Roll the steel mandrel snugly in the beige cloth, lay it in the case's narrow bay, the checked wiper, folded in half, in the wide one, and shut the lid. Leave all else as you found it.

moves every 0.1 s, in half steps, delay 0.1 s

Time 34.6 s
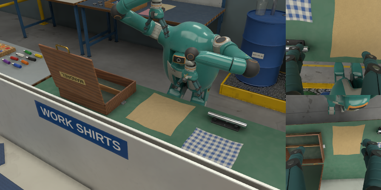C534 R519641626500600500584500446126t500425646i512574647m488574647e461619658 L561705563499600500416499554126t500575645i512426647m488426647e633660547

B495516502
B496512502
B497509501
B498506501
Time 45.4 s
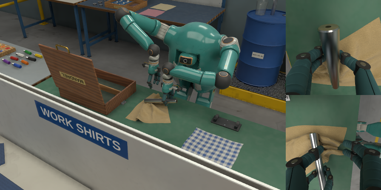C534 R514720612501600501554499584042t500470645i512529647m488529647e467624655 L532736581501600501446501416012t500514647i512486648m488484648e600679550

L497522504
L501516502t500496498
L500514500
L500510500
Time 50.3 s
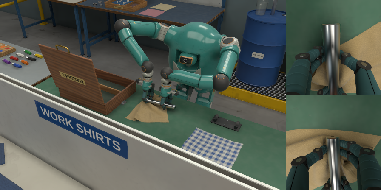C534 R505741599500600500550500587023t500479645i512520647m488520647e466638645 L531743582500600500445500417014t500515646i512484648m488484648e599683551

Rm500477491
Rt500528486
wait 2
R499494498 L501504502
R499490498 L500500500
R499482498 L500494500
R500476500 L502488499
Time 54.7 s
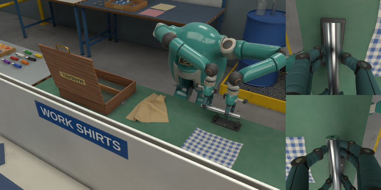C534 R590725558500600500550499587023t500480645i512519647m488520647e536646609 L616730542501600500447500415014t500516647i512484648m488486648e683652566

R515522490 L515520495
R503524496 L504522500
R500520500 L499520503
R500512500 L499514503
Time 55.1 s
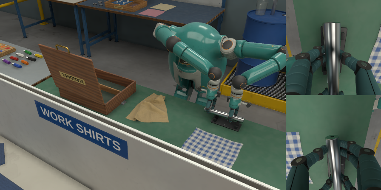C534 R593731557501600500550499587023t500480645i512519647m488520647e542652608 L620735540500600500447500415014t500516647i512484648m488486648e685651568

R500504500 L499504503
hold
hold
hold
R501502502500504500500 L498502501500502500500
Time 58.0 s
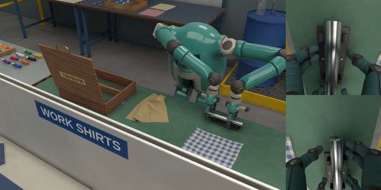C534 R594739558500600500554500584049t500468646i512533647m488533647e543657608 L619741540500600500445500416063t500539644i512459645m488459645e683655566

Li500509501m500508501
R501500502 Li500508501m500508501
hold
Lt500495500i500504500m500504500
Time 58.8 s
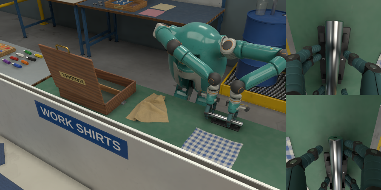C534 R594739558500600500554500584048t500467646i512533647m488532647e543657608 L619741541501600500446501416050t500531645i512464647m488465647e683655566

R499458498 L499466498t500492499i500508499m500508499
R496448500 L500458500t500506501i500500501m500500501
R473454504 L492456502i500498501m500498501
R436470509 L479460503
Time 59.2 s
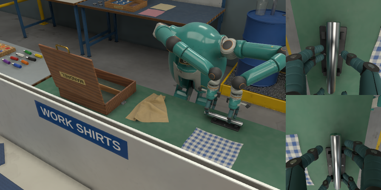C534 R593730558500600500553500584048t500467646i512532647m488532647e542652608 L619734540500600500446500416040t500528645i512470646m488470646e684652567

R403486512 L459470507
R387492515 L443478510
R384496517502502499500 L426484512
R384494517 L415490513e437538448
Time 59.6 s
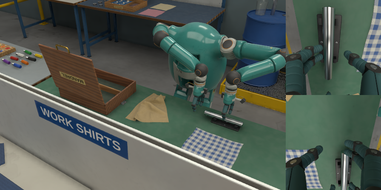C534 R572726560500600500554500584048t500467646i512532647m488532647e524644609 L610727542500600500446500416047t500533645i512468647m488468647e681654564

R384496517 L407494514
R385496516 L405494515
R385496516 L406496517
R385494516e424486539 L407494514500500500500
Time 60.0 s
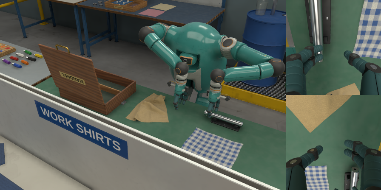C534 R547725564501600500554499584048t500467646i512532647m488532647e503639615 L590726545501600500446501416048t500533645i512468647m488468647e666662553

R384494517e431488540 L407494514
R384494517 L406494517
R384496517502502499500 L406496517
R384498517 L405496515
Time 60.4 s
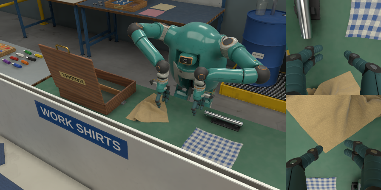C534 R523724567501600500554499584048t500467646i512532647m488532647e487637624 L570725548501600501445501416048t500533645i512468647m488468647e646668546

R385496516 L407494514500500500500
R385494516501500502500 L412494516
R394494516 L420496514
R411496514 L432496511
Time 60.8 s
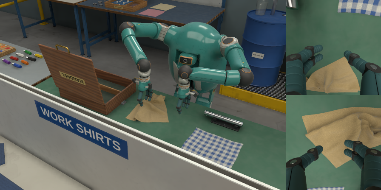C534 R498723570501600501555499583048t500467646i512532647m488532647e474638634 L550724551501600501445502416048t500533645i512468647m488468647e626671544

R440498509 L453496508
R473498504 L478498504
L496500500
hold
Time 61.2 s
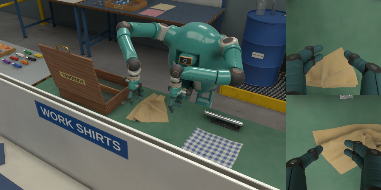C534 R487723571501600501555499584048t500467646i512532647m488532647e469640639 L541723553501600501446501416048t500533645i512468647m488468647e615671545

hold
hold
R494512492t500504500i500496500m500495500 L486512503500492500500t500496500i500504500m500504500
R485526483t500512500i500488500m500488500 L471524505500484500500t500488500i500512500m500512500
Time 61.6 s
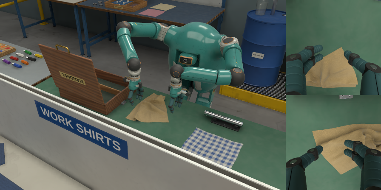C534 R487723571501600501555499583048t500467646i512532647m488532647e469640639 L541723553501600501446501416047t500533645i512468647m488468647e615671545

R475542476t500512500i500488500m500488500 L458536509500476500500t500488500i500512500m500512500
R472546474t500512500i500488500m500488500 L452540510500470500500t500488500i500512500m500512500
R473546477t500504499i500497499m500496499 L450542511500470500500t500493498i500506498m500506498
R480542481t500513496i500490497m500490497 L455540508500474500500t500497500i500503500m500503500
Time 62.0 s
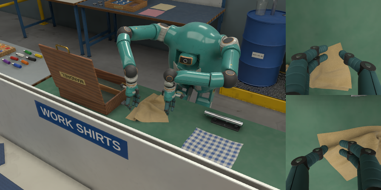C534 R482731566501600501555498583022t500480646i512520647m488519647e470646635 L532731554501600501463502407022t500520645i512481647m488481647e607675547

R488532488t500503499i500498499m500497499 L472532507501482502500t500494498i500505498m500505498
R496524495t500511497i500491498m500491498 L490526503t500486494i500512496m500512496
R499520498t500496502i500501502m500501502 L498522501t500498500i500502500m500502500
R500522500t500503500i500498500m500498500 L501524502t500494498i500505499m500505499
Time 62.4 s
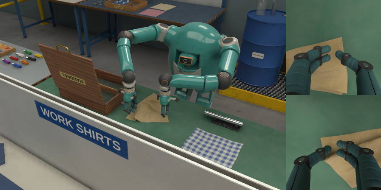C534 R480738564501600501555499583007t500489643i512514645m488513645e471652633 L527738555500600502473502404004t500510642i512489644m488489644e602679550

R500522500t500494502i500503501m500504501 L500522500t500508504i500494503m500494503
R500520500i500502501e505506493 L500520500i500496502
R500516500i500502501m500503501 L500518500
R500512500 L500514500
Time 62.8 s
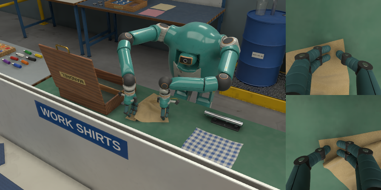C534 R480742564501600501555499583014t500484645i512516646m488515646e472654632 L527742556500600502473502404013t500515645i512485646m488485646e602681550

L500510500
R501508502502500499500 Li500499500
Lt500502501
Rt500499501
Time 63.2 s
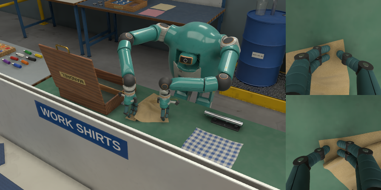C534 R480743564501600501555499583015t500484645i512516646m488516646e472655631 L527743555500600501473501404014t500516645i512485646m488485647e601682550

Lt500503501
L502508499
L502508495500502500500
Rt500498501 L501508488500506500500t500503502i500498501m500499500
L503508479499512498500t500504502
Rm500501500 L505506469499516498500
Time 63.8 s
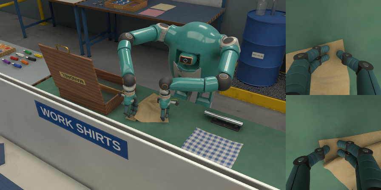C534 R480743564501600500555499583015t500484645i512516646m488516646e472655631 L527743555500600501470501405015t500515645i512483647m488484647e602682550

L507508463500518500500t500505502
L506508462500518500500t500505502i500501500
Rt500498502 L506506462499518498500
Ri500501501 L507506463499518498500t500506502i500502500
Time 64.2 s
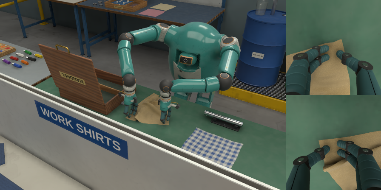C534 R480743564501600500555499583015t500484645i512516646m488516646e472655631 L528743548500600501458501409015t500515645i512482647m488484647e602681550

R501506502t500497502 L505506464500518500500
L506506466500518500500
Rt500497501i500499500 L508506465500518500500t500507502i500501500
L509506464500516500500i500501500
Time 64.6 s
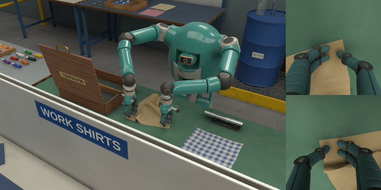C534 R480743564501600500555499583016t500484646i512516647m488516646e472654632 L529743542500600501446501416015t500516645i512484647m488484647e602680550

L509506464499516498500
L509506464499518498500
L510506466502518499500t500506502
L510506466502516499500i500499500
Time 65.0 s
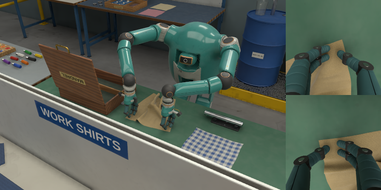C534 R480743564501600500555499583015t500483646i512516647m488516646e472654632 L530743535500600501436501424016t500517645i512485647m488484647e603679549

Rt500497500 L510508466500516500500
L509508469499514498500
L507508474499510498500
Rt500497501i500501500 L505508482499508498500
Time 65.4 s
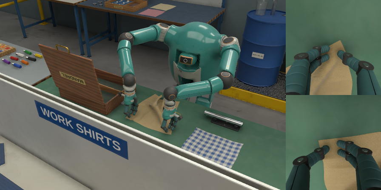C534 R480743564501600501555499583016t500483645i512515647m488516646e472654631 L532743529500600501428501431017t500518646i512484647m488484647e603678549

Lt500505502
hold
Ri500501500
hold
Rt500498501
R500496500i500501500 L503496496
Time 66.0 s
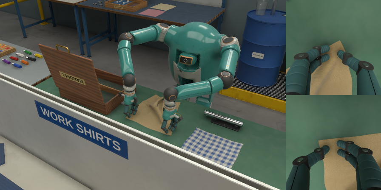C534 R480743564501600501555499583016t500483645i512516647m488516646e472654631 L532743528500600501426501433017t500517646i512484647m488484647e603678549

R500482500 L503480496
R499462498t500499501 L501460497t500503501
R500448500t500501500 L500444500t500497499
R508450512t500502499 L504448522t500496498
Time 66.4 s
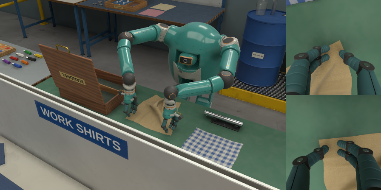C534 R480739563501600501555499583018t500481646i512516647m488516646e472652632 L532738527501600501426501433021t500522647i512484647m488484647e604676548

R519460531 L510462553t500496498
R534472552 L517478581
R549484574 L520488601
R558492587 L522492614
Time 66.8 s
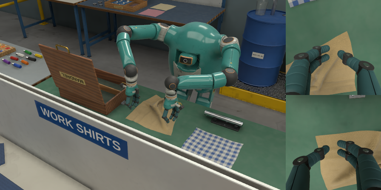C534 R484730570501600501555499583016t500483645i512516647m488516646e469644638 L534729537501600500426501433017t500518645i512484647m488484647e608672547

R561492593i500499500e483456548 L523494616502502499500
R561492593e490456543 L523494616
R562494590 L522494614e496500500
R562494590 L522494614e486498503
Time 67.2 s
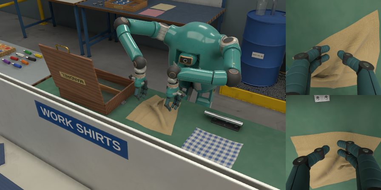C534 R496728589501600501555499583016t500483645i512516647m488516646e465635648 L539728562501600500425501434017t500518645i512484647m488484647e611673546

R562490590500500500500 L520490615
R554496583 L520496606
R544496568 L517496585502502499500
R530498543 L511498555
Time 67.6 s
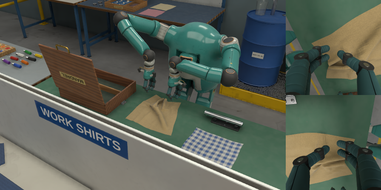C534 R508726609500600501555499583016t500483645i512516647m488516646e464629655 L543726586501600500425501434017t500518645i512484647m488484647e607673547

R513498518 L504498522
L500500504
hold
hold
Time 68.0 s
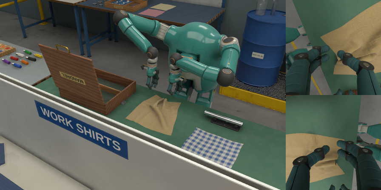C534 R512726615500600501555499583016t500483645i512516647m488516646e464628656 L545726593501600501425501434017t500518645i512484647m488484647e604673548

hold
R507512496500504500500i500501500 L504508498500490500500
R514524493500508500500 L506518495500480500500
R520534490499512498500 L510526493500472500500
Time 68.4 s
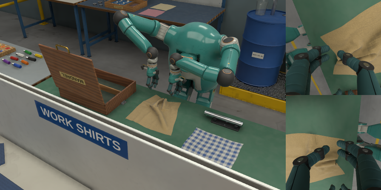C534 R513726614501600501556499583016t500483645i512516647m488516646e464628655 L545726593501600501426501432017t500518645i512484647m488484647e604674548

R521538488499514498500 L512530492500466500500
R518536491500512500500 L512532492500464500500
R513530494500508500500 L512532492500468500500
R507526496e508510480 L508528494500480500500
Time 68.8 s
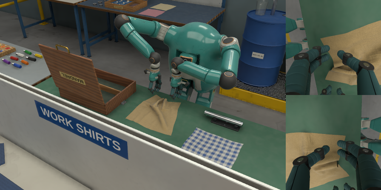C534 R517734612501600501563498577016t500483645i512516647m488516646e466633648 L547732591501600501444502417017t500518645i512484647m488484647e607678548

R502524499500502500500 L504524498500492500500
R500520500 L500524500
R500520500 L500524500
R500518500 L500522500
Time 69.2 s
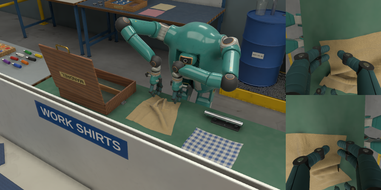C534 R518739612501600501565498576016t500483645i512517647m488516646e467635644 L548738591501600501452502412017t500518645i512484647m488484647e609681548

R500518500 L500522500
R500516500 L500518500
R500512500 L500514500
R500508500 L500508500500498500500
